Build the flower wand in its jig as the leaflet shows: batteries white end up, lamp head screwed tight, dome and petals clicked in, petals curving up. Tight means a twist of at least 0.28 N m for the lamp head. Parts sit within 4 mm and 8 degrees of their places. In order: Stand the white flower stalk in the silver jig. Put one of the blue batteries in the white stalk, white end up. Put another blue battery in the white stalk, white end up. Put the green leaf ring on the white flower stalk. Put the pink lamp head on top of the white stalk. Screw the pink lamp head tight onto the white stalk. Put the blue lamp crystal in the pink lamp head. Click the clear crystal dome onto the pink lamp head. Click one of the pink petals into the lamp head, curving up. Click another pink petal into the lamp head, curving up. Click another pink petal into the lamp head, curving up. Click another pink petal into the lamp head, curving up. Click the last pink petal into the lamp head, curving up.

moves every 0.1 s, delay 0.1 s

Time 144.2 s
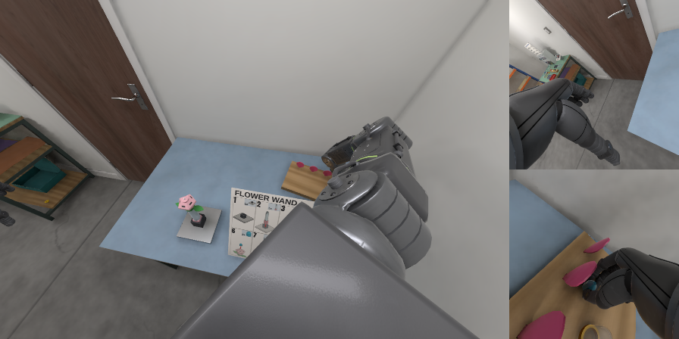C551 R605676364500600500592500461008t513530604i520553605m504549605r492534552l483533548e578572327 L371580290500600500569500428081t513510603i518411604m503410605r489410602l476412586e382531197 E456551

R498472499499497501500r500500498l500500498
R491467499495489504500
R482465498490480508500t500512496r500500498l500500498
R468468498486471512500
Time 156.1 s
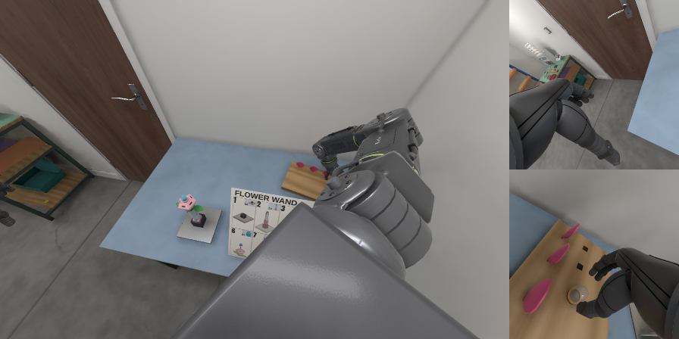C551 R591667362500600500579500438043t513511605i520568605m506568605r492534555l482532550e580568328 L371580290500600500569500428081t513510603i518411604m503410605r489410602l476412586e382531197 E456551

R500519498
R499516499t500505500i500495500m499495500
R499512499
R500508499t500505500i500495500m500495500
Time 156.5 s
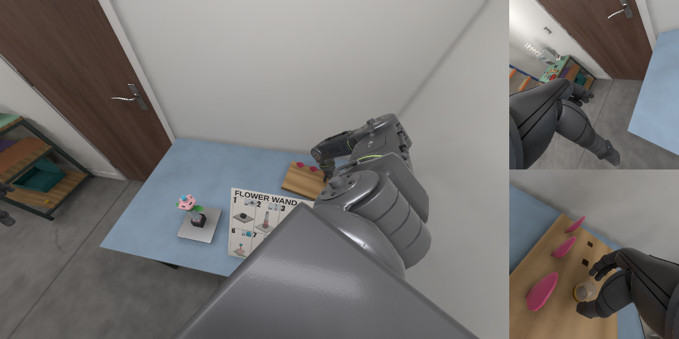C551 R590673362500600500579500438042t513512605i520567605m506567605r492534555l482532550e577572328 L371580290500600500569500428081t513510603i518411604m503410605r489410602l476412586e382531197 E456551

Rt500505500i500495500m500495500
R501502499t500505500i500495500m500495500
Rt500505500i500495500m500495500
Rt500506500i500495500m500495500
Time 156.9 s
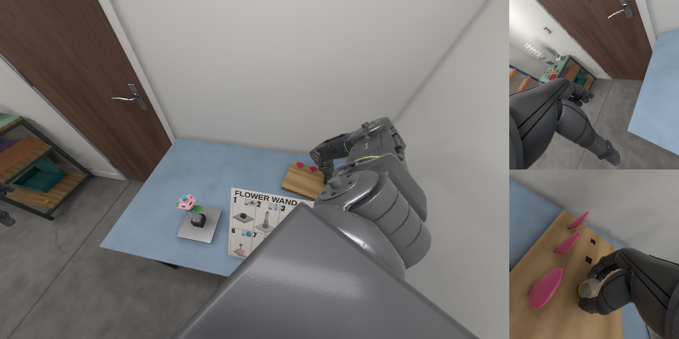C551 R591675362500600500579500438027t513519605i520559605m505559605r492534555l482532550e576574329 L371580290500600500569500428081t513510603i518411604m503410605r489410602l476412586e382531197 E456551

Rt500506500i500495500m500495500
Rt500501499i500495500m500500499
Rt500508497i500497499m500496498
Rt502521493i499492497m500490496r500500498l500501499
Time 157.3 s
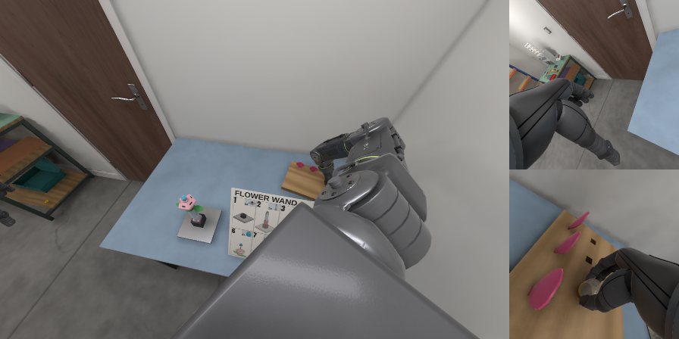C551 R591675362500600500579500438023t513520605i520555606m505557605r492534555l482532550e576574329 L371580290500600500569500428081t513510603i518411604m503410605r489410602l476412586e382531197 E456551

Rt503531488i498487495m499486494l501500498
R499499498t502524492i498489497m499488496r500500497
Rl501500498
Rr500500498l500500498
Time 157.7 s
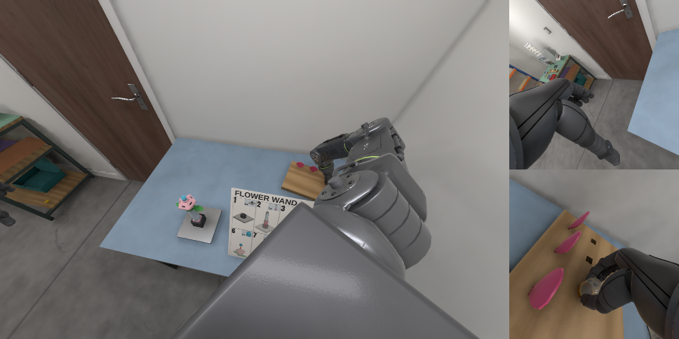C551 R591676362500600500579500438019t513524604i520555605m504556605r492534553l483533548e576574329 L371580290500600500569500428081t513510603i518411604m503410605r489410602l476412586e382531197 E456551

Ri498489496r500500498l500500498
hold
Rr500500498l500501498
hold
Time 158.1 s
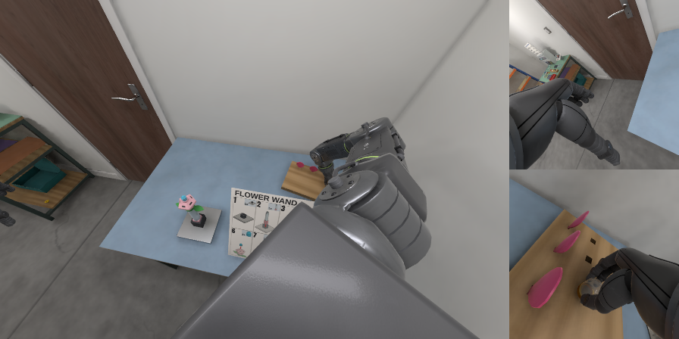C551 R590675362500600500579500438020t513523604i520555605m504556605r492534551l482533546e576574329 L371580290500600500569500428081t513510603i518411604m503410605r489410602l476412586e382531197 E456551

R499498499r500500498l500501498
R499495499
R500490499
R500481498r500501499l500501499
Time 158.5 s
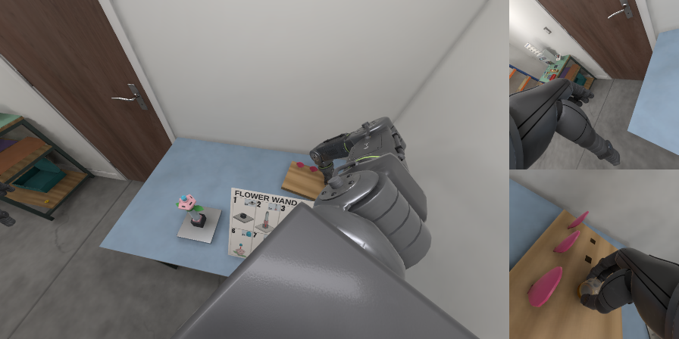C551 R590674362500600500579500438020t513523604i519555605m504556605r492534549l482534543e576573329 L371580290500600500569500428081t513510603i518411604m503410605r489410602l476412586e382531197 E456551

R499473498500498501500
R494468498497491504500t502524491i499488496m501488495
R487467499494481508500t503527489i499486495m501486494r500501499
R475468499491471513500t503530487i498485495m500485493
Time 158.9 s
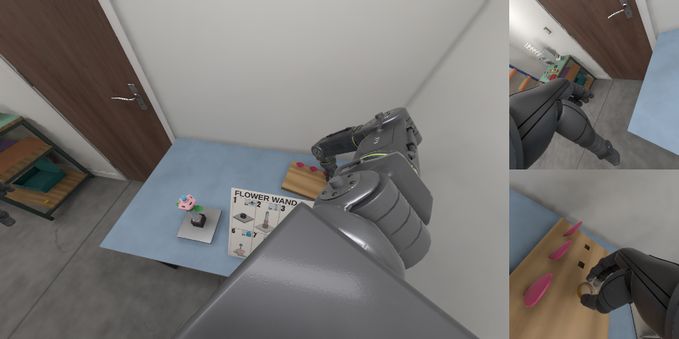C551 R588665362497600498584501446019t513523604i520555605m505556605r492535548l482535543e581564327 L371580290500600500569500428081t513510603i518411604m503410605r489410602l476412586e382531197 E456551

R464471498489465516500t503532486i497484494m499484493
R454474497489461518500r499501499
R447476496491461519500
R442478495492461519500
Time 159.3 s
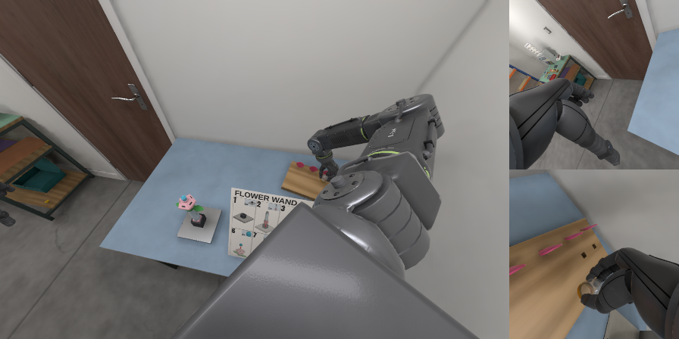C551 R576657361484597483597513479019t512524604i520555605m504556605r491536547l482535543e584558326 L371580290500600500569500428081t513510603i518411604m503410605r489410602l476412586e382531197 E456551

R439478495493461518500
R437479494495462518500
R436479493496462517500
R435480492497463517500
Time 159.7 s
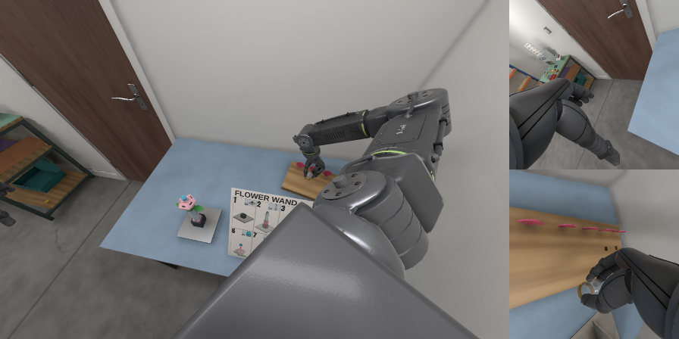C551 R553649359475590465590535527019t512524604i520555605m504556605r491536547l482535543e585554325 L371580290500600500569500428081t513510603i518411604m503410605r489410602l476412586e382531197 E456551

R434480491498462517500
R433480490500463517500
R433479490501463517500
R433479489502463517500
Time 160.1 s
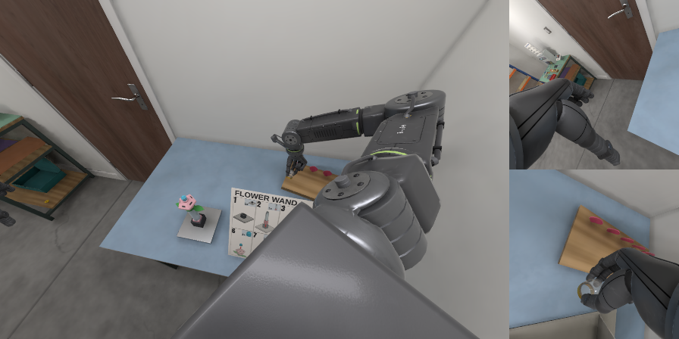C551 R530642356477585453562550561019t512524604i520555605m504556605r491536547l482535543e583556327 L371580290500600500569500428081t513510603i518411604m503410605r489410602l476412586e382531197 E456551

R433479487503462516500
R434479486504463516500
R434478485505463516500
R434478483506463516500
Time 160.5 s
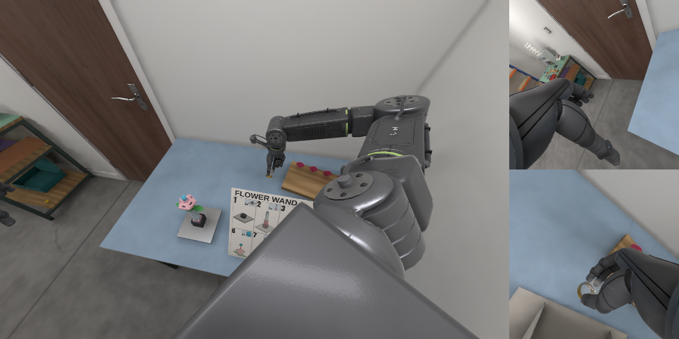C551 R511636353483584448526554580019t512524604i520555605m504556605r491536547l482535543e580559329 L371580290500600500569500428081t513510603i518411604m503410605r489410602l476412586e382531197 E456551

R434478482507463516500e478515513
R435478480508463516500e474514514
R436478478508463516500
R438478475509463516500
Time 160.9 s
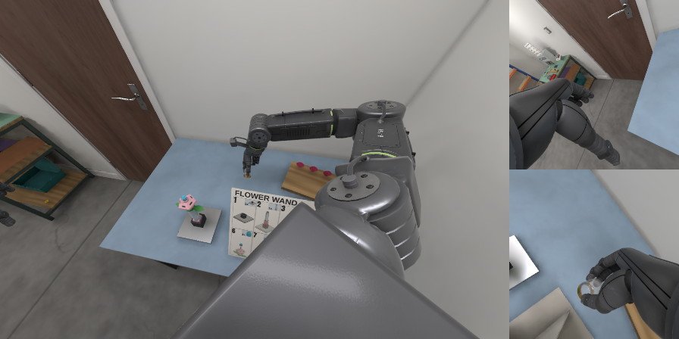C551 R486627346491586450473546585019t512524604i520555605m504556605r491536547l482535543e570565335 L371580290500600500569500428081t513510603i518411604m503410605r489410602l476412586e382531197 E456551

R440479473510463515500
R442479470511463515500
R443480467512463515500
R445480465514463515500
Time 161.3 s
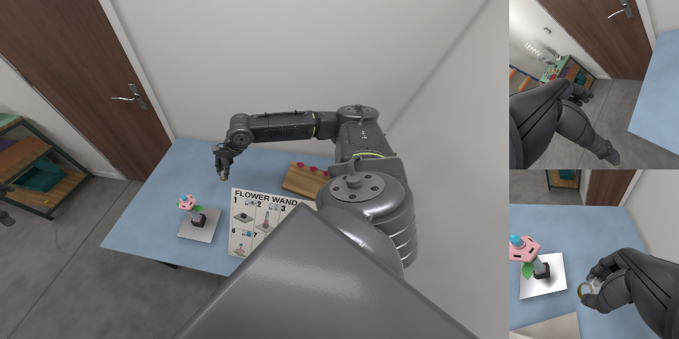C551 R466621338497591459432528568019t512524604i520555605m504556605r491536547l482535543e560571339 L371580290500600500569500428081t513510603i518411604m503410605r489410602l476412586e382531197 E456551

R448482463515462515500
R453484464516463514500
R458486466516464513500e465508505
R466489470516468511500e469505504
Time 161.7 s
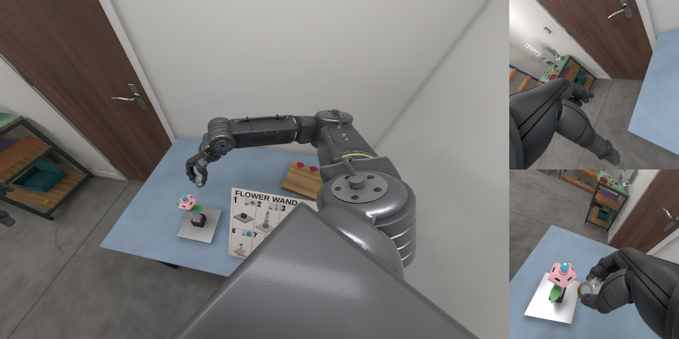C551 R449615327497597475407506535019t512524604i520555605m504556605r491536547l482535543e548575341 L371580290500600500569500428081t513510603i518411604m503410605r489410602l476412586e382531197 E456551

R472492474516471510500e473503503
R480496480515475507500
R486500485514479506500
R491505490511484504500
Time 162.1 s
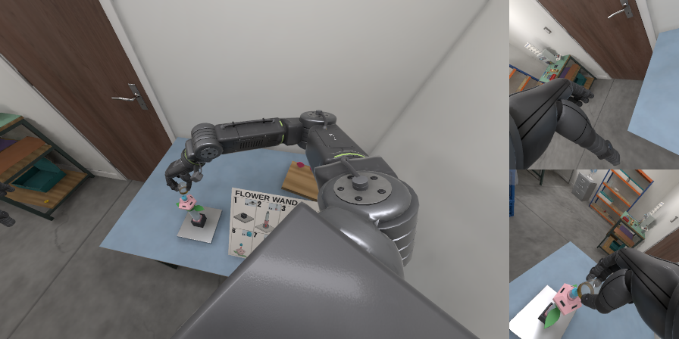C551 R441613320493599492400493504019t512524604i520555605m504556605r491536547l482535543e540576342 L372580290500600500569500428081t513510603i518411604m503410605r489410602l476412586e383531197 E456551

R496510494508488503500
R499512497
R500512498502497501500
hold
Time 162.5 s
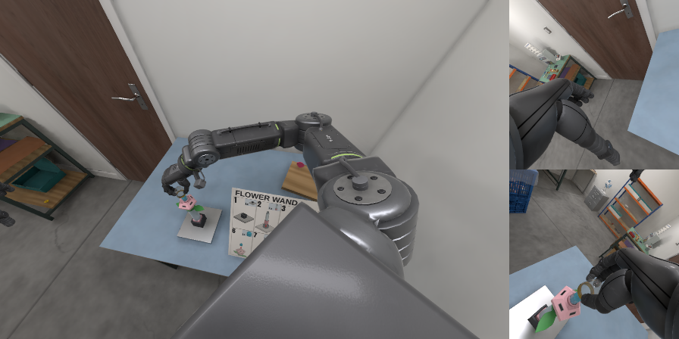C551 R439617319491600498401491493019t512524604i520555605m504556605r491536547l482535543e539577342 L372580290500600500569500428081t513510603i518411604m503410605r489410602l476412586e382531197 E456551

R501504499
R501501499
hold
hold
hold
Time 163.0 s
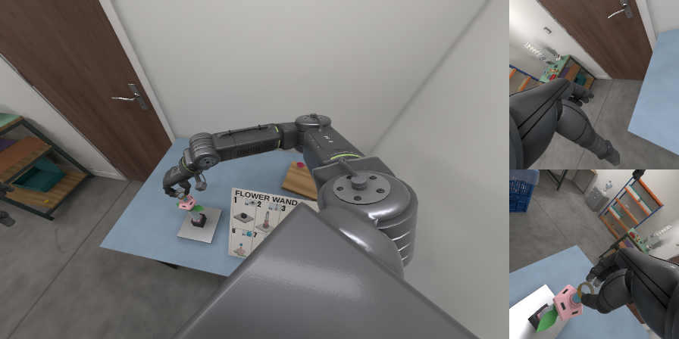C551 R439618319491600498401491493019t512524604i520555605m504556605r491536547l482535543e539578341 L372580290500600500569500428081t513510603i518411604m503410605r489410602l476412586e382531197 E456551

hold
hold
hold
R502499499
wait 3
R500502500501500497500
R500504501501500494500
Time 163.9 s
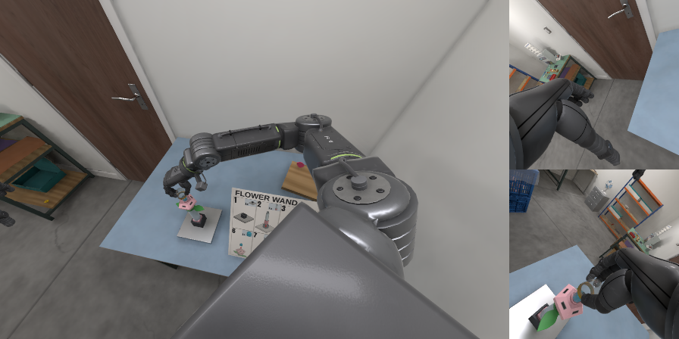C551 R440618319492600498401491493019t512524604i520555605m504556605r491536547l482535543e539578341 L371580290500600500569500428081t513510603i518411604m503410605r489410602l476412586e382531197 E456551

R500507501501500494500
R500509500
R501510499
R501510499
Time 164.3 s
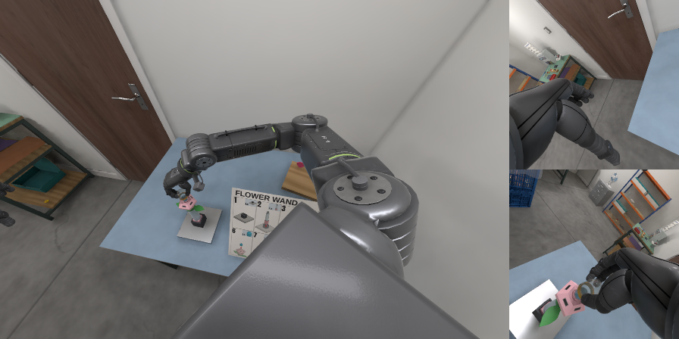C551 R440621319497600499400497493019t512524604i520555605m504556605r491536547l482535543e537579341 L372580290500600500569500428081t513510603i518411604m503410605r489410602l476412586e383531197 E456551

R501509499
R501508499
hold
Rt504531487i498483494
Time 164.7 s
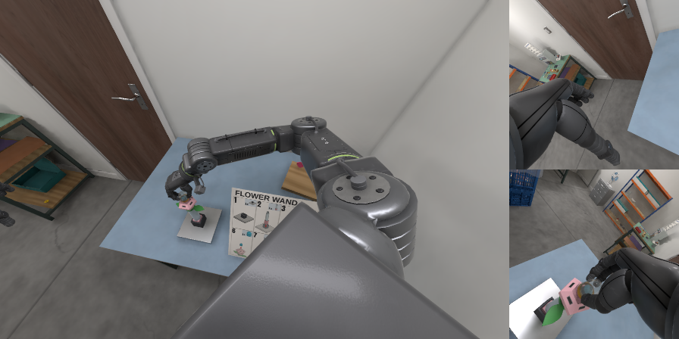C551 R440624319497600499400497493019t512524604i520555605m504556605r491536547l482535543e537580341 L372580290500600500569500428081t513510603i518411604m503410605r489410602l476412586e382531197 E456551

hold
hold
R501501500
R501503500501500501500
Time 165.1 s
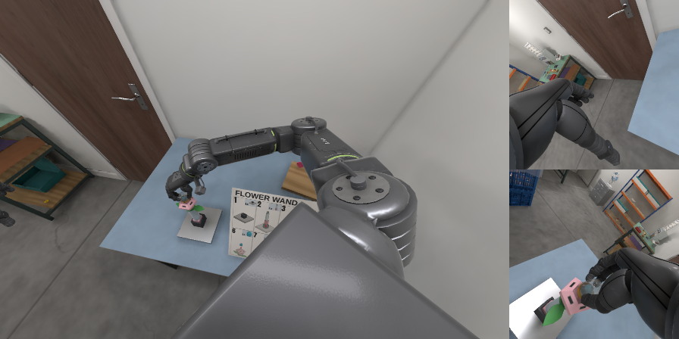C551 R440624319497600499400497493019t512524604i521554605m504556605r491536547l482535543e537580341 L372580290500600500569500428081t513510603i518411604m503410605r489410602l476412586e382531197 E456551

R501504500
R501505499
R501505499500500500500
R501506499
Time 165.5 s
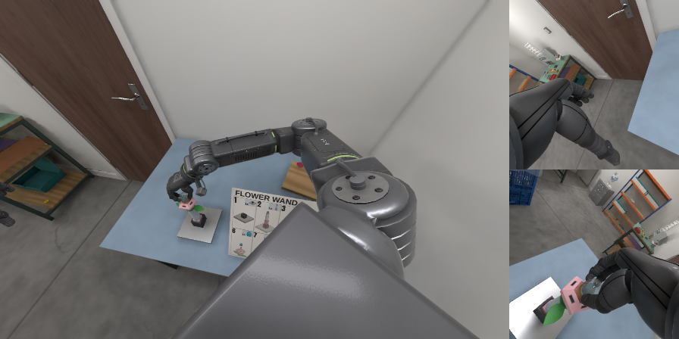C551 R440626319496600500400496493019t512524604i521554605m504556605r491536547l482535543e537581340 L372580290500600500569500428081t513510603i518411604m503410605r489410602l476412586e382531197 E456551

R501507499
R501508499
R501509500
R501509500
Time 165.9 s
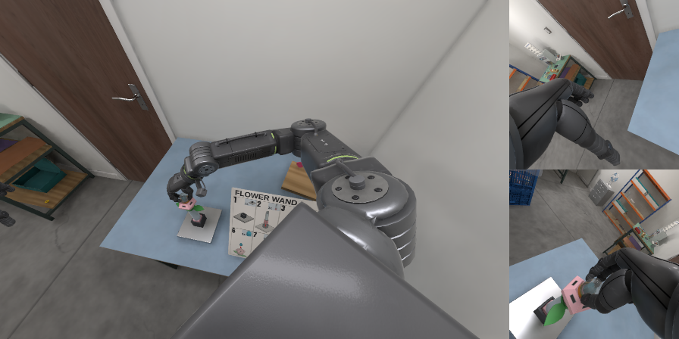C551 R439627320496600500400496493019t512524604i521554605m504556605r491536547l482535543e536581341 L371580290500600500569500428081t513510603i518411604m503410605r489410602l476412586e382531197 E456551

R501509500
R501509500t504532486i497486495
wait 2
R501506500
R502503500
R502501500
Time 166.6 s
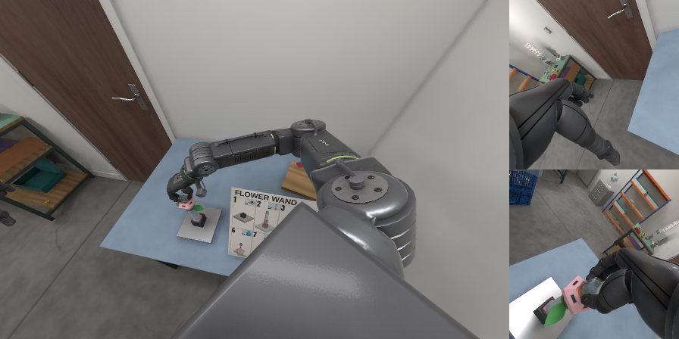C551 R439627320496600500400496492019t512524604i520554605m504556605r491536547l482535543e536581341 L371580290500600500569500428081t513510603i518411604m503410605r489410602l476412586e382531198 E456551

R501499500
R501498500
R501497499
R501497499
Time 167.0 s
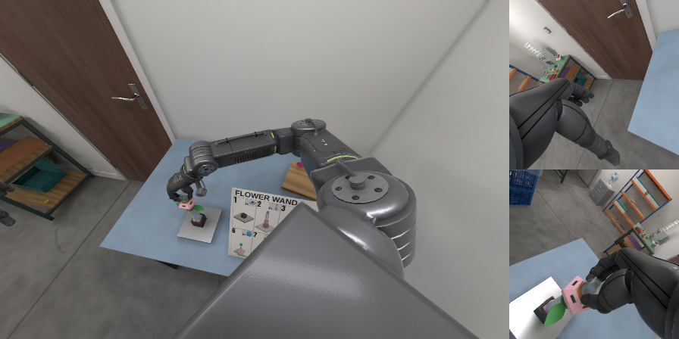C551 R439626319496600500400496493019t512524604i520554605m504556605r491536547l482535543e537581340 L371580290500600500569500428081t513510603i518411604m503410605r489410602l476412586e382531197 E456551

R501496499
hold
hold
hold
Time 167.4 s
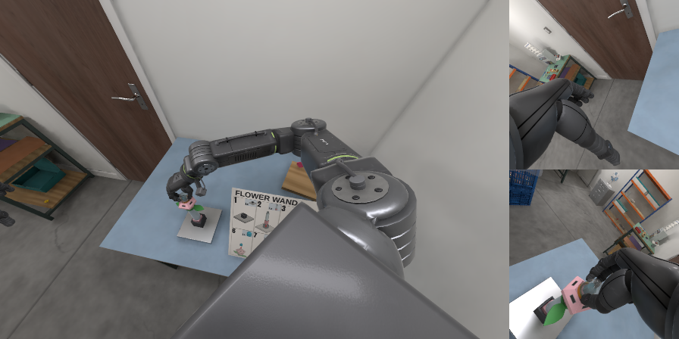C551 R440626319496600500400496493019t512524604i520554605m504556605r491536547l482535543e537581340 L372580290500600500569500428081t513510603i518411604m503410605r489410602l476412586e383531196 E456551

hold
R501500499
R501502499501500500500t503525490i498489496m500488495
R501501499t501509498i499496499m500496499
Rt500499500i500501500m500501500
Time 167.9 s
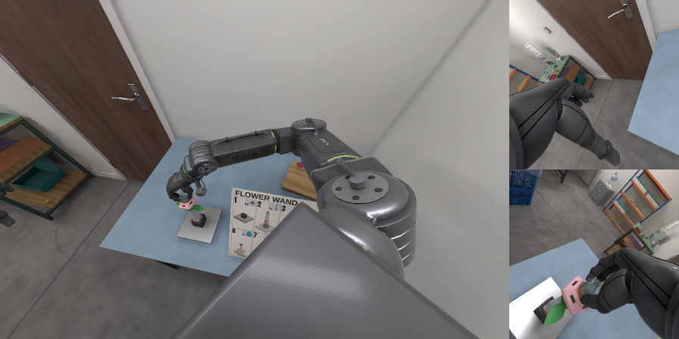C551 R440626319496600500400496493019t512523604i520555605m504556605r491536547l482535543e537581340 L372580290500600500569500428081t513510603i518411604m503410605r489410602l476412586e382531196 E456551

R501498499t500499500i500501500m500501500
R501496499t500499500i500502500m500502500
R501487499t500499500i500502500m500502500
R502478500499501501500t500500499i500500499m500500499
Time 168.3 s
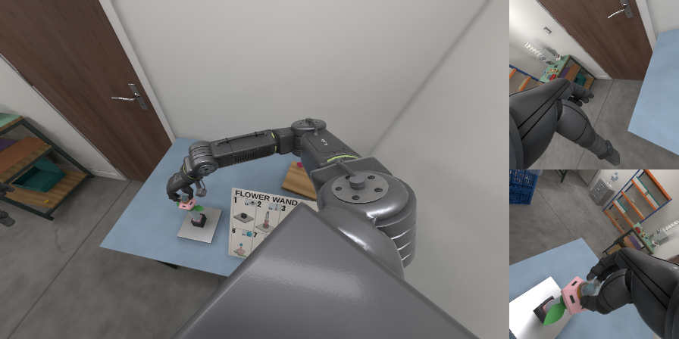C551 R440626319496600500400496493024t512521605i520557605m504558606r491536547l482535543e537581340 L372580290500600500569500428081t513510603i518411604m503410605r489410602l476412586e382531197 E456551

R504477502493505505500i500499500
R506482506487510509500t501502500m502498500r501498508l501498507
R511492513480517514500t501508499i500498500m501497500
R516501521476522517500t500501500i500499500m501499500r500499507
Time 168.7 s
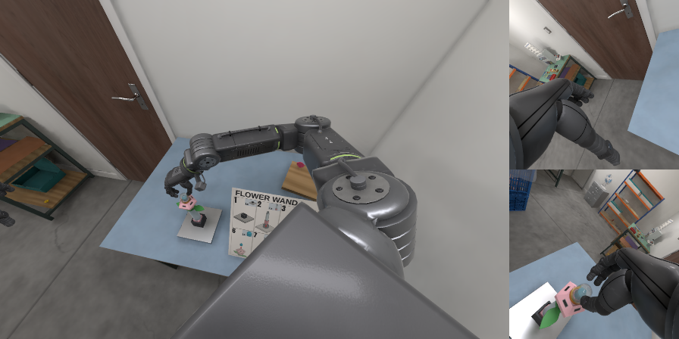C551 R441619320490599492401490500023t512522604i520557605m505558605r492534551l482533546e543579341 L372580290500600500569500428081t513510603i518411604m503410605r489410602l476412586e383531197 E456551

R524509530473526518500r500500502l500500502
R531515538473529517500i500501500r500500501
R539520544474530515500
R544524548477530513500
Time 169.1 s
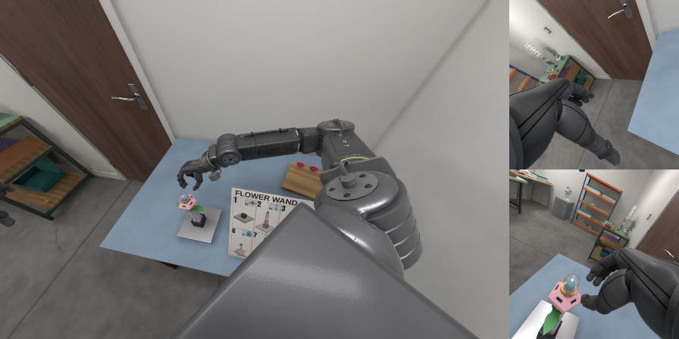C551 R447621330465589470410476535021t512523604i520556605m505557605r492534555l482533550e561579335 L371580290500600500569500428081t513510603i518411604m503410605r489410602l476412586e382531197 E456551

R550526549480529510500
R553528548482528507500
R556529546485525503500
R557530544489523500500
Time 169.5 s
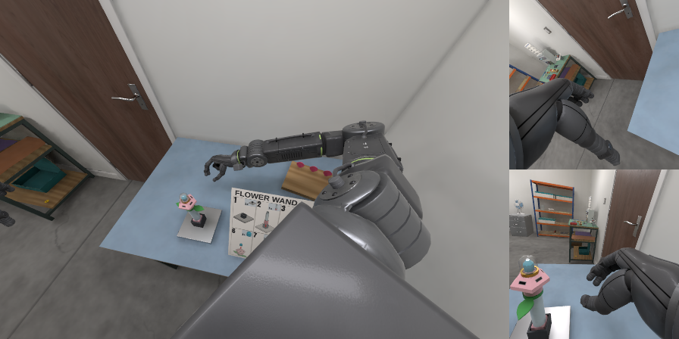C551 R463630346444575466430479568022t512522604i520557605m505557605r492534555l482533550e574576330 L371580290500600500569500428081t513510603i518411604m503410605r489410602l476412586e382531197 E456551

R559531543492522497500
R560531540493521495500
R561531538495520494500
R562529536497519493500
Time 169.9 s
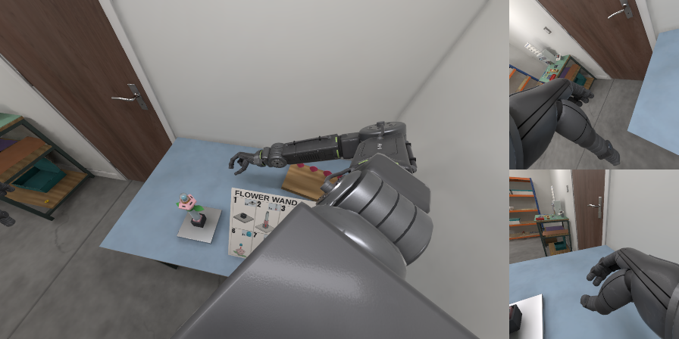C551 R483640361438573473449489585022t512522604i520557605m505557605r492534555l482533550e581573325 L371580290500600500569500428081t513510603i518411604m503410605r489410602l476412586e382531197 E456551

R564528533498519492500
R566526530499519492500
R569524527500519492500
R571522524500519491500
